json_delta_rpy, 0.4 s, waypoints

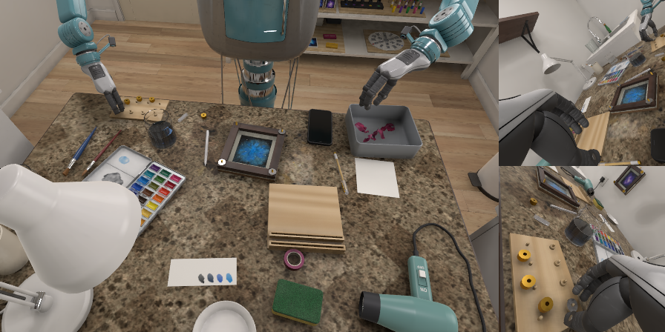R 405 -413 35, 0 0 -100, 79 61 0, 27, tips 15 26 125, 24 67 125, 7 68 125. L 473 325 186, 22 -26 -94, -61 71 -34, 36, tips 14 -21 124, 21 -72 126, 4 -72 125. Base. Camera 1071 98 672, -60 -8 -80, -12 99 0

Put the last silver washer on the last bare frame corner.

{"right": {"position": {"x": 1.0, "y": 2.4, "z": -12.3}, "rotation": {"roll": 0.0, "pitch": 0.0, "yaw": -0.5}, "grip": 0.27, "thumb": {"thumb_x": 0.1, "thumb_y": 0.7, "thumb_z": -1.0}, "index": {"index_x": 0.0, "index_y": 0.1, "index_z": 0.0}, "middle": {"middle_x": 0.0, "middle_y": 0.1, "middle_z": 0.0}}, "left": {"position": {"x": -0.1, "y": 0.0, "z": -0.2}, "thumb": {"thumb_x": 0.1, "thumb_y": 0.1, "thumb_z": 0.0}, "middle": {"middle_x": 0.0, "middle_y": 0.2, "middle_z": 0.0}}, "base": {"forward": 0.1, "left": -0.2, "turn_left": 0.0}}
